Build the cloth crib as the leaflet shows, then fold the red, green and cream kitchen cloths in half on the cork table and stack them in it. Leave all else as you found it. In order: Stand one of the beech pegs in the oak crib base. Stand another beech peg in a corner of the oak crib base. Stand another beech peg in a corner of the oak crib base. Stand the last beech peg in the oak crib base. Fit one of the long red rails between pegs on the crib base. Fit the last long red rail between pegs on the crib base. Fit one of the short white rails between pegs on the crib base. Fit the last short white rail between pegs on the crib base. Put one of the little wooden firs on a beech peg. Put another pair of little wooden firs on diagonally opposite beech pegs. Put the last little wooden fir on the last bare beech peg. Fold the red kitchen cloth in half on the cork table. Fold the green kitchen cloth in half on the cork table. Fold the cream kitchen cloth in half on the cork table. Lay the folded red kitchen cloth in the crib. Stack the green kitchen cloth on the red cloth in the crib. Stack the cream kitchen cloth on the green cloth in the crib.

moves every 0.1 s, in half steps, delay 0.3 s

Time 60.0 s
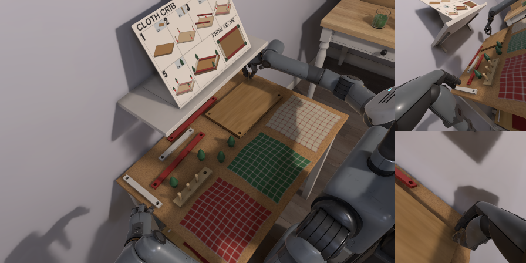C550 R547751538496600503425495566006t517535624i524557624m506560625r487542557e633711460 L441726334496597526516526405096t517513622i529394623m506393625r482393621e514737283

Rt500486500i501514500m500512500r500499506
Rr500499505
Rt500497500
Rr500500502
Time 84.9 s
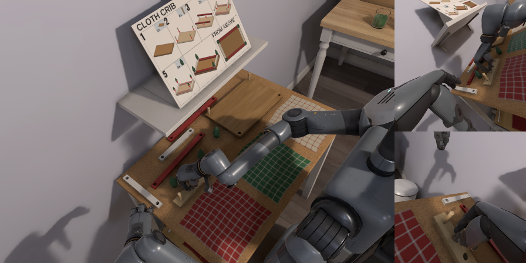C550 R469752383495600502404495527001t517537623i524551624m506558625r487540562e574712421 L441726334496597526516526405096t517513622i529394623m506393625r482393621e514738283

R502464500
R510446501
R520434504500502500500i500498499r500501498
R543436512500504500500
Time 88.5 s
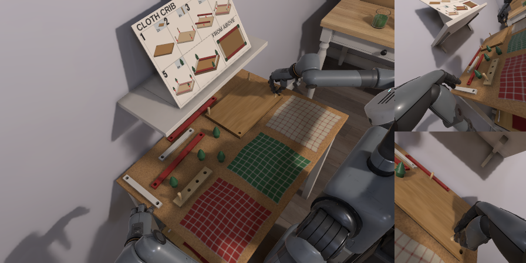C550 R575739498495600503423494563000t517537623i524550624m506557625r486543556e681697449 L441726334496596526516526405096t517513622i529394623m506393625r482393621e514738283

R505522508500502500500
R500516500
R500508500
R500504500
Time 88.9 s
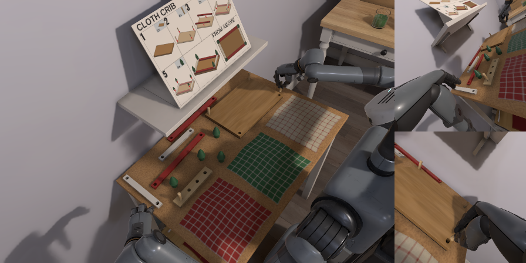C550 R580743506496600504424495565000t517537623i524550624m506557625r486543556e681697448 L441726334496597526516526405096t517513622i529394623m506393625r482393621e514738283

Rt500510497m500490495
hold
hold
R500502500
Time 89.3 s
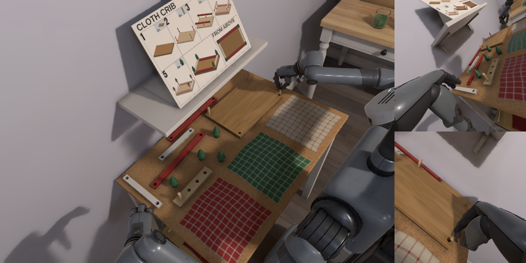C550 R580745506496600504425495566000t517537623i524550624m506557625r486543556e681699448 L441726334496597526516526405096t517513622i529394623m506393625r482393621e514738283

R500504500
R500506498
R500508496
R498510496
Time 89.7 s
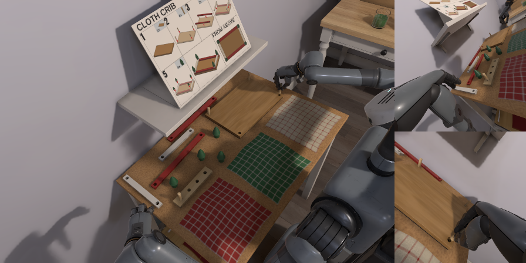C550 R580746506496600504425495566000t517537623i524550624m506557625r486543556e681699448 L441726334496597526516526405096t517513622i529394623m506393625r482393621e514738283

R498510498
R500510500
R502512500
R502512500
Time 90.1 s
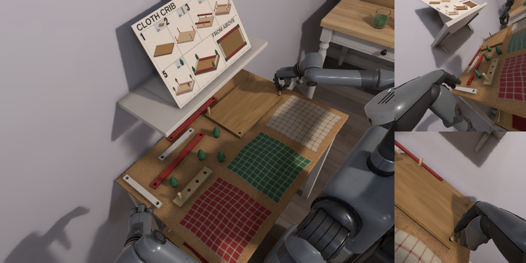C550 R580747506496600504425495566000t517537623i524550624m506557625r486543556e681700448 L441726334496597526516526405096t517513622i529394623m506393625r482393621e514738283

R500512500
R500512500
R500506500
R500504500
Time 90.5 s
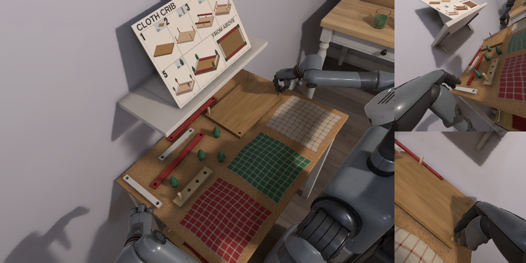C550 R580750505496600504425495566000t517537623i524550624m506557624r486543556e681701448 L441726334496597526516526405096t517513622i529394623m506393625r482393621e514738283

hold
hold
hold
R500502500
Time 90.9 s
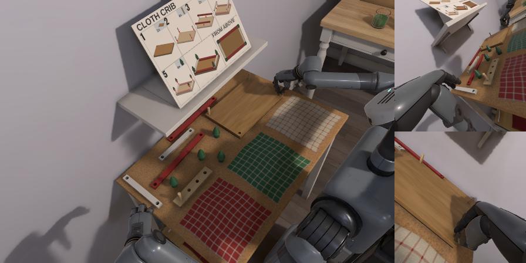C550 R580751506496600504425495566000t517537623i524550624m506557624r486543556e681702448 L441726334496597526516526405096t517513622i529394623m506393625r482393621e514738283

R500504500
R500508500
R500510500
R500508500
R502508500
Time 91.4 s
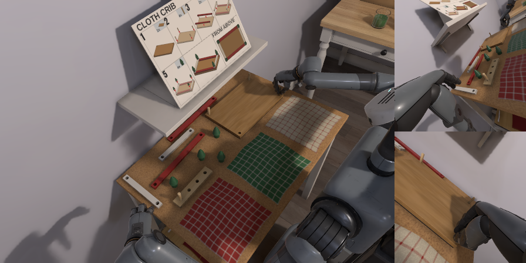C550 R580752506496600504425495566000t517537623i524550624m506557624r486543556e681703448 L441726334496597526516526405096t517513622i529394623m506393625r482393621e514738283

hold
R502510500t499511496
hold
hold
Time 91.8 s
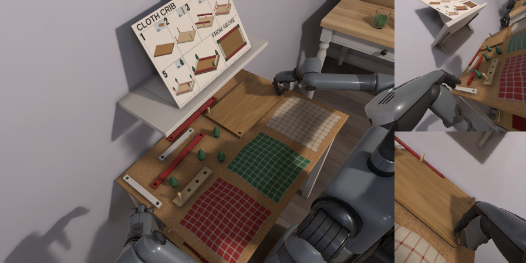C550 R580753506496600504425494566000t517537623i524550624m506557624r486543556e681703448 L441726334496596526516526405096t517513622i529394623m506393625r482393621e514738283

hold
R502506502t500505499i500500501m500495498
R502504502t501500500i500501500m500499500
Rt500499500m500501500
R502502500t500499500i500502500m500502500
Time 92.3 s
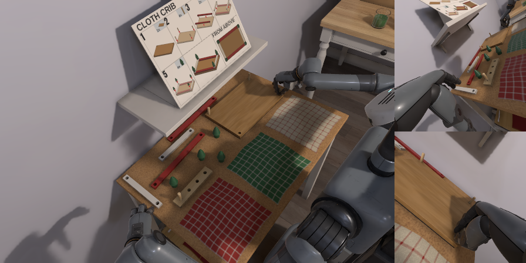C550 R580753505496600504425494565000t517537623i524550624m506557624r486543556e681703447 L441726334496596526516526405096t517513622i529394623m506393625r482393621e514738283

Rt500498500i500503500m500502500
R500498500t500498500i500504500m500502500
Rt500491500i501513501m500509500r500499504
Rt500486500i502519501m500513500r500498506
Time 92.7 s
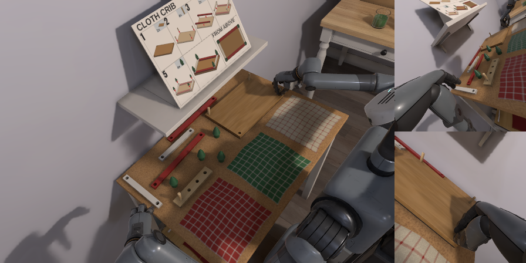C550 R580753505496600504425495566004t517535623i524551624m506559625r486543556e681703447 L441726334496597526516526405096t517513622i529394623m506393625r482393621e514738283

Rt500485500i502519501m500514500r500498507
Rt500491500r500499505
Ri501506500r500500504
hold
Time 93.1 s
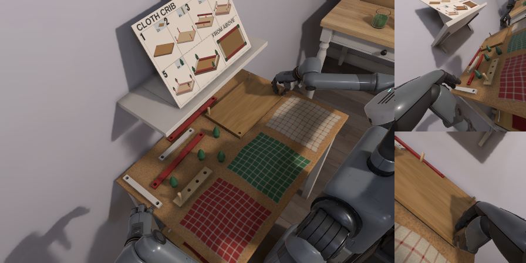C550 R580753506496600504425495566022t517527623i525563625m506567625r487541560e681703448 L441726334496597526516526405096t517513622i529394623m506393625r482393621e514738283

R500498500t500499500r500500502
R500482500
R500464498e502472504
R497446494
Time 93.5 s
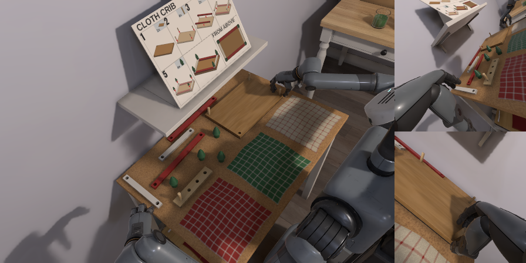C550 R580753506496600504425495566041t517518623i526576625m506576625r487541566e681703448 L441726334496597526516526405096t517513622i529394623m506393625r482393621e514738283

R489438485500498500500
R471454460500494500500
R451474438500492500500
R439490423500492500500
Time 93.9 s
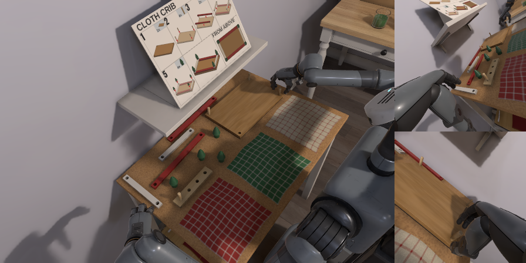C550 R580746505496600504425495566042t517518623i526576625m506576625r487540567e681698448 L441726334496597526516526405096t517513622i529394623m506393625r482393621e514738283

R437494417500490500500
R437496415498490500500
R435496415498490500500
R435496415500490500500
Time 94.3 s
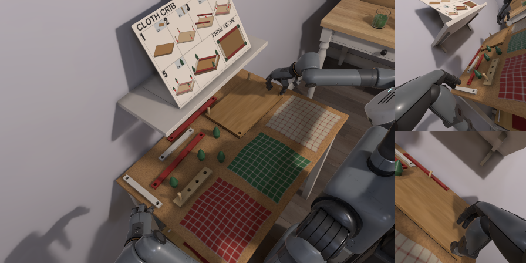C550 R570739494496600504422494562042t517518623i526576625m506576625r487540567e678699450 L441726334496597526516526405096t517513622i529394623m506393625r482393621e514738283

R435496415500490500500
R435496415500490500500
R437496415500490500500
R437496415500490500500
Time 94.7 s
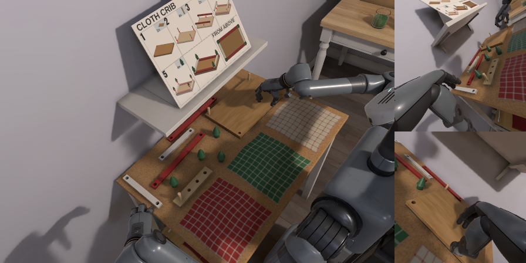C550 R556738475496600503417495556042t517518623i526576625m506576625r487540567e668706454 L441726334496597526516526405096t517513622i529394623m506393625r482393621e514738283

R437496417500490500500
R435496417498490500500
R435496415498490500500
R433496417500492502500
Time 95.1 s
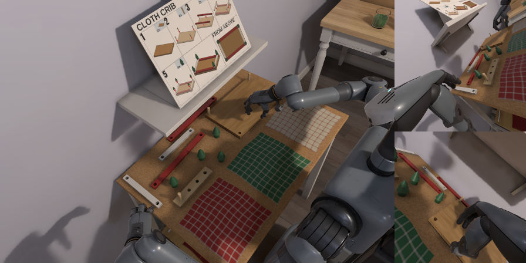C550 R541737455496600503413495549042t517518623i526576625m506576625r487540567e648715458 L441726334496597526516526405096t517513622i529394623m506393625r482393621e514738283

R431498422500492502500e411506492
R427502424500490500500
R425504426500490500500
R425502424500490502500
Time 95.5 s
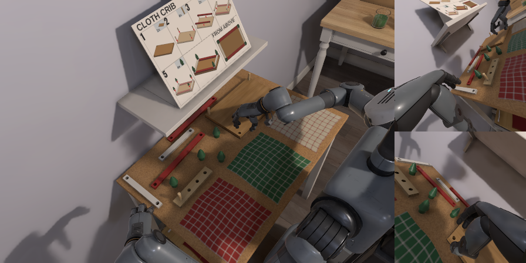C550 R526737437495600503410495544042t517518623i526576625m506576625r487540567e629718457 L441726334496597526516526405096t517513622i529394623m506393625r482393621e514737283

R425502424500492502500
R425502426498492500500
R423502426498492500500
R423502426500490502500e424484458
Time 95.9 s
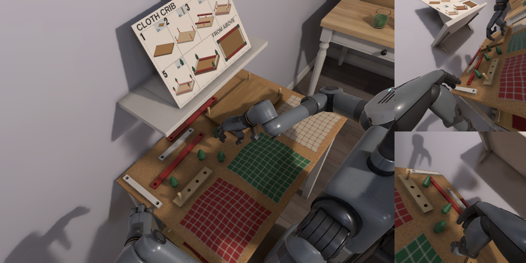C550 R512737423496600502408495538042t517518623i526576625m506576625r487540567e614718454 L441726334496597526516526405096t517513622i529394623m506393625r482393621e514737283

R425502426500490502500e428482454
R426502428500492502500e429480448
R423502426498492502500
R423502426498492502500
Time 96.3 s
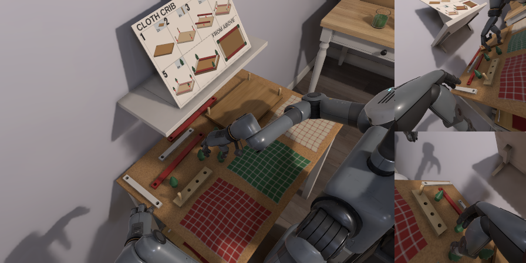C550 R495738407496600502405496532042t517518623i526576625m506576625r487540567e595716445 L441726334496597526516526405096t517513622i529394623m506393625r482393621e514737283

R425504426500490502500
R426502428500490502500
R428502430498492502500e448458428
R441508443498494502500e461454443
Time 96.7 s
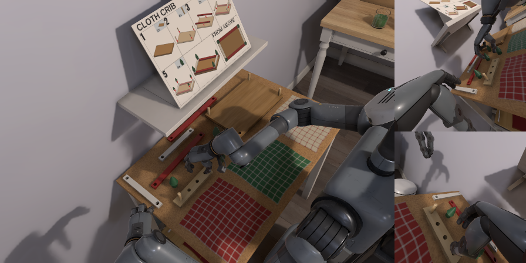C550 R477739390496600502403496525042t517518623i526576625m506576625r487540567e577710428 L441726334496597526516526405096t517513622i529394623m506393625r482393621e514737283

R457512462498496504500e474462460
R476516480e486478479
R489516493e496488494
R496514500e496492500
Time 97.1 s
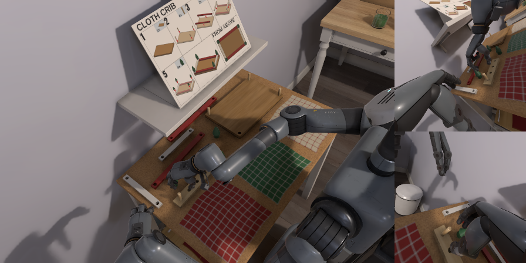C550 R464740377496600502402496520042t517518623i526576625m506576625r487540567e569703417 L441726334496597526516526405096t517513622i529394623m506393625r482393621e514738283

R498508502500500500500e502492504
R500504502e500492504
Re501488506
hold
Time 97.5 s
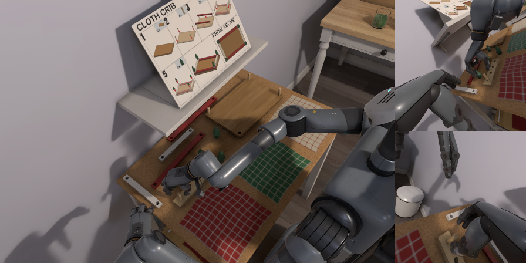C550 R461743374495600501402495519042t517518623i526576625m506576625r487540567e567699413 L441726334496597526516526405096t517513622i529394623m506393625r482393621e514737283

hold
R500500500
hold
R500502500
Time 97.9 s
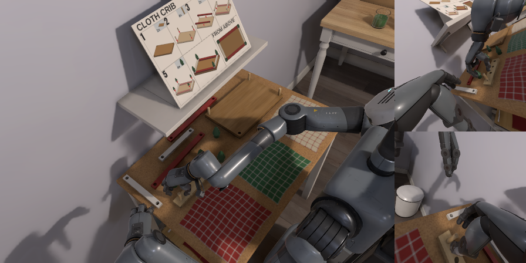C550 R461744374495600501402495519042t517518623i526576625m506576625r487540567e567697414 L441726334496597526516526405096t517513622i529394623m506393625r482393621e514737283

R500508500
R500516500e500492502
R500524500e498486502
R500530500e498488500
R500528500e502496500
R500520500e502496500
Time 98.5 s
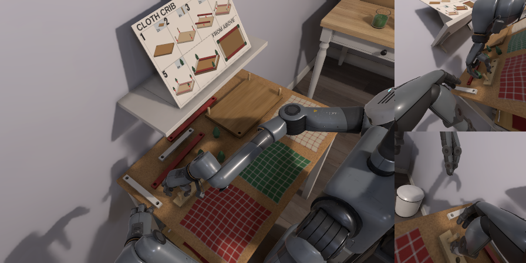C550 R461745374495600501402495519042t517518623i526576625m506576625r487540567e567697414 L441726334496597526516526405096t517513622i529394623m506393625r482393621e514737283

R500512502e500494500
R500506502e498488500
hold
R500500500
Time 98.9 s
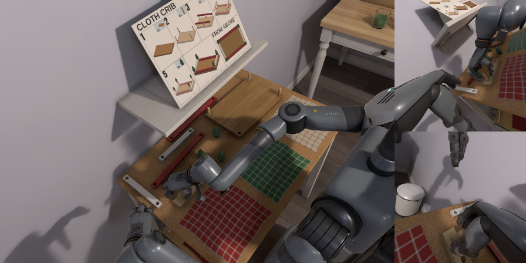C550 R461751374495600501402495519042t517518623i526576625m506576625r487540567e566695414 L441726334496597526516526405096t517513622i529394623m506393625r482393621e514737283

hold
hold
Rt500505500i500495500m500495500
hold
Ri500495500m500495500
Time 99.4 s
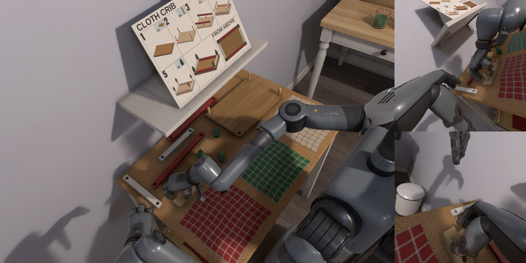C550 R460752374495600501402495519042t517518623i526576625m506576625r487540567e566694414 L441726334496597526516526405096t517513622i529394623m506393625r482393621e514738283

Rt500504500i500495500m500495500
Ri500495500m500495500
Rt500503500i499495500m500495500
Rt500504500i499495500m500495500
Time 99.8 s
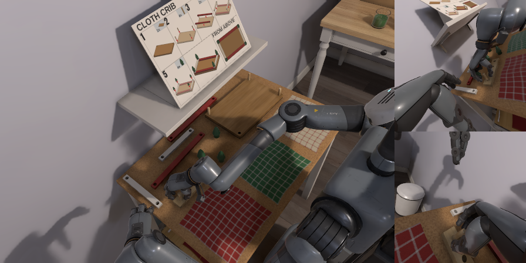C550 R460752374495600501402495519031t517523623i526570625m506570625r487540567e566694414 L441726334496597526516526405096t517513622i529394623m506393625r482393621e514738283

Rt500504500i499495500m500495500
Rt500504500i499494500m500495500
Rt500504500i499494500m500495500
Rt500504500i499494500m500495500
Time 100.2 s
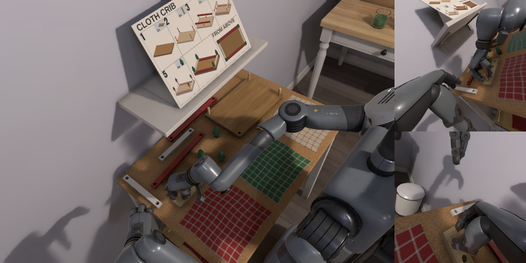C550 R460752374495600501402495519020t517527623i525563625m506564625r487540567e566694414 L441726334496597526516526405096t517513622i529394623m506393625r482393621e514738283

Rt500504500i499494500m500495500
Rt500504500i499494500m500495500
Rt500504500m500494500
Rt500501500m500499499
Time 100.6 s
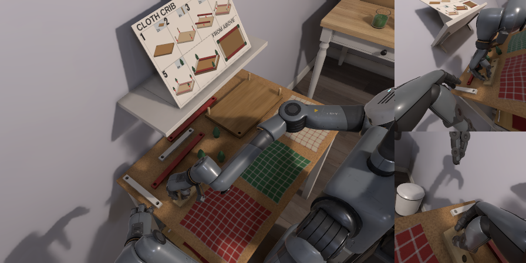C550 R460752374495600501402495519009t517532624i524556625m506557625r487540567e566694414 L441726334496597526516526405096t517513622i529394623m506393625r482393621e514738283

Rt500506498i500496498m500498498r500500499
Rt501511496i500495497m500496497r500500497
Rt501512497i500495498
Rt501508498i500497499r500500497
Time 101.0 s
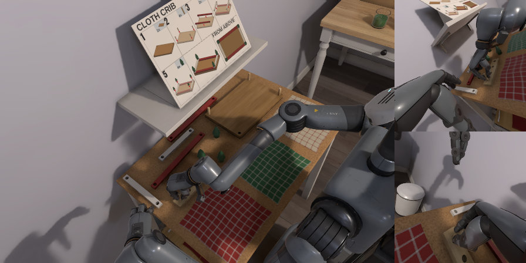C550 R460752374495600501402495519005t517533624i524552625m506555625r487540567e566694414 L441726334496597526516526405096t517513622i529394623m506393625r482393621e514738283

Rr500500497
Rr500500497
Rr500500497
hold
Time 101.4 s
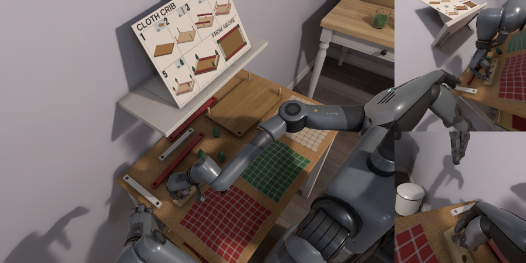C550 R460752374495600501402495519002t517535623i524552625m506555624r487540563e566694414 L441726334496597526516526405096t517513622i529394623m506393625r482393621e514738283

R502490500r500501497
R502474500e501470506
R506456501e497454510
R514442503r500501498e502454520
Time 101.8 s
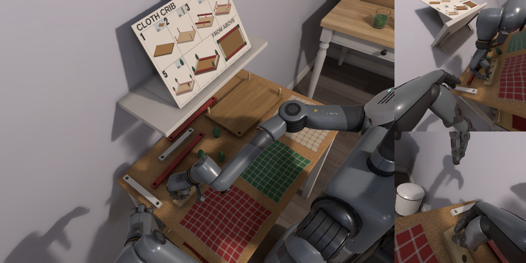C550 R461752374495600501402495519002t517535623i524552625m506555624r487540560e566694414 L441726334496597526516526405096t517513622i529394623m506393625r482393621e514738283

R535444513500502500500
R564454525500506500500
R583466535500508498500
R588474545500508498500t501509497i500495498m500495498r500501500
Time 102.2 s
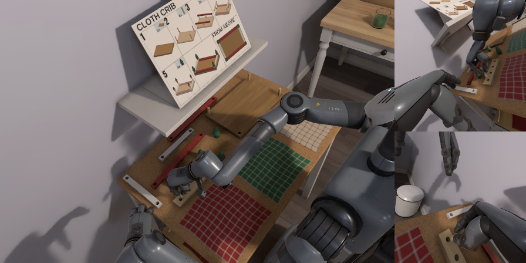C550 R463742375494600501402494519002t517535623i524552625m506555624r487542557e566687417 L441726334496596526516526405096t517513622i529394623m506393625r482393621e514737283

R583484555500508498500t501511496m500494497
R578494566500510498500
R573500574500512498500t501512496i500494498m500493497
R571502576500514498500
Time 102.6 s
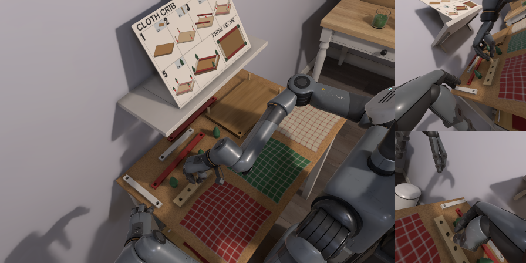C550 R480735383494600502403494525002t517535623i524552624m506555624r486543556e575682433 L441726334496596526516526405096t517513622i529394623m506393625r482393621e514737283

R573502576500514498500
R573500576500512498500e577492554
R571500578500512498500
R571502578500512498500
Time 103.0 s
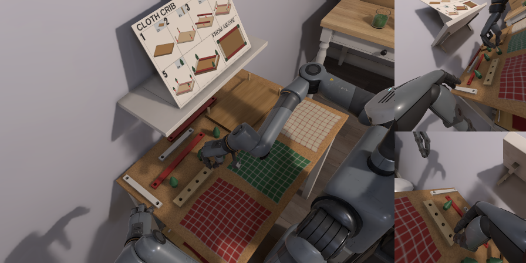C550 R497734400494600502406494535001t517535623i524551624m506555624r486543556e592683451 L441726334496596526516526405096t517513622i529394623m506393625r482393621e514737283

R569502578500512498500
R561506581500514498500e581496529
R550510588502514498500e576490522
R538516595502514498500t500510497i500496498
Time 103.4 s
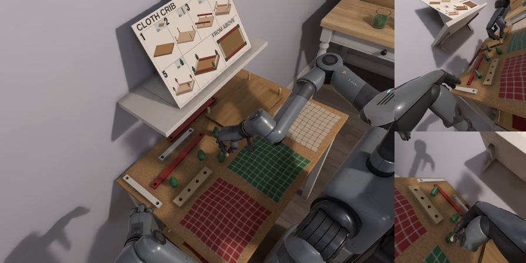C550 R510735414494600502409494542001t517535623i524551624m506555624r486543556e606682458 L441726334496596526516526405096t517513622i529394623m506393625r482393621e514738283

R528520596500516498500t500508498i500497499m500494498
R525520600500516500500
R523522586500514500500
R517524563500510500500m500494497
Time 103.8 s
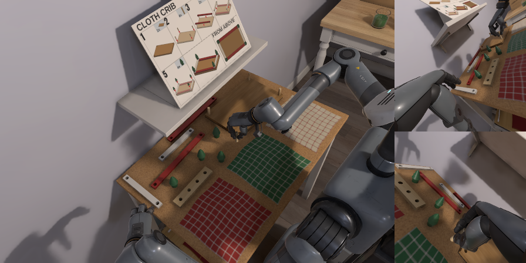C550 R521737433495600503414495551002t517535623i524551624m506555625r486543556e623681463 L441726334496596526516526405096t517513622i529394623m506393625r482393621e514738283

R509526537t501510497i500496499e514500501
R503526516502502500500e502504500
R502520504
R502514500i500496498
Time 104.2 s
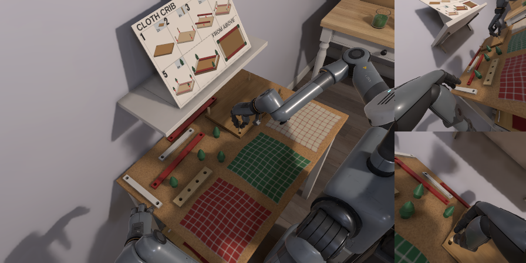C550 R525743450496600503419495558002t517535623i524551625m506555625r486543556e633683465 L441726335496597526516526405096t517513622i529394623m506393625r482393621e514738283

R500506500
hold
Rt501509497i500498499
hold
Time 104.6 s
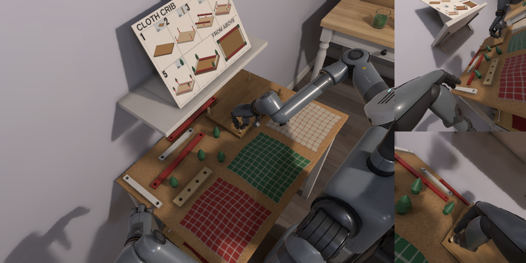C550 R525746451496600504419494559002t517535623i524551624m506555625r486543556e633684465 L441726334496597526516526405096t517513622i529394623m506393625r482393621e514738283

hold
R500502500t500508498i500497499
R500504500
R500508500
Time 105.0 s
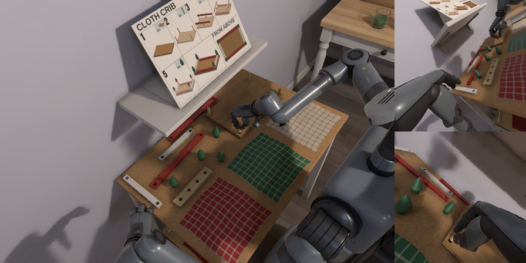C550 R525746450496600504419494559002t517535623i524552624m506555625r486543556e633684465 L441726334496597526516526405096t517513622i529394623m506393625r482393621e514738283

R500508500
R500510500t501509497
R500512500t501510497
R500512500
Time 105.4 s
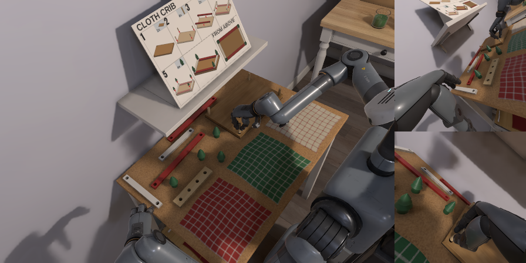C550 R525747450496600504419494558002t517535623i524551624m506555625r486543556e633685465 L441726334496597526516526405096t517513622i529394623m506393625r482393621e514738283

R502512500i500496499m500493497
R500510500t501510497
R500508500498500500500m500493496
Rt501511496
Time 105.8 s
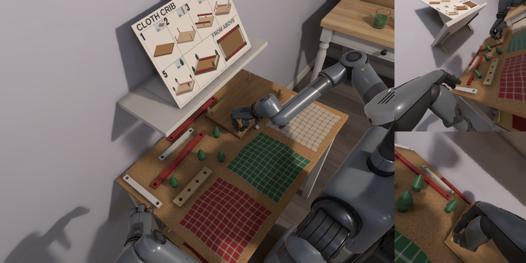C550 R525749450496600504419494558002t517535623i524552625m506555625r486543556e632686465 L441726334496597526516526405096t517513622i529394623m506393625r482393621e514738283

Ri500496498
R500500500
hold
hold
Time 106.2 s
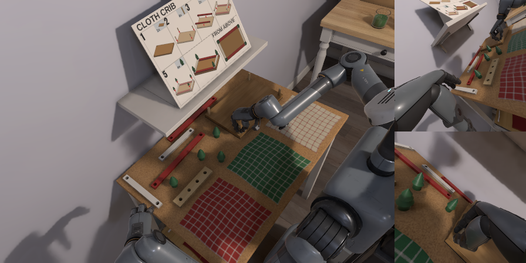C550 R525751450496600503419495558001t517535623i524551625m506555624r486543556e632687465 L441726334496597526516526405096t517513622i529394623m506393625r482393621e514738283

R500502500
R500504500
R500508500
R500510500
R500510500
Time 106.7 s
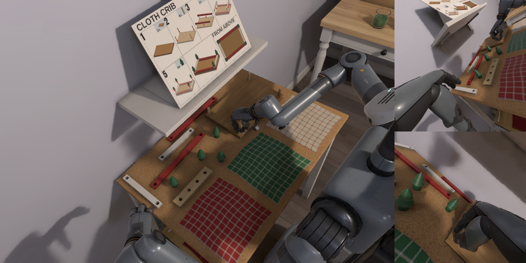C550 R525751450496600503419495558001t517535623i524551624m506555624r486543556e632687465 L441726334496597526516526405096t517513622i529394623m506393625r482393621e514738283

R502508498
Rt500512497m500493497
R500508500
hold
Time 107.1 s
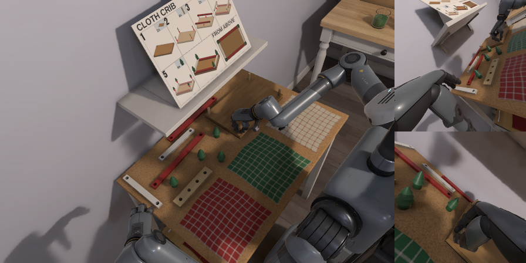C550 R525752451495600503419495559001t517535623i524551624m506555624r486543556e632688465 L441726334496597526516526405096t517513622i529394623m506393625r482393621e514738283

hold
R502506500t500509497i500497499m500494497
R500504500t500503499i500499500m500498499
R500502500t500499500i500501500m500501500
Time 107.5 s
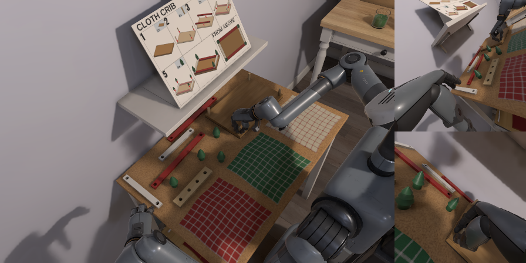C550 R525752450495600503419494559001t517535623i524551624m506555624r486543556e632688465 L441726334496596526516526405096t517513622i529394623m506393625r482393621e514738283

Rt500499500i500501500m500501500
R500500500t500498500i500502500m500502500
R500500500t500498500i500503500m500502500
Rt500494500i501508500m500507500r500499502
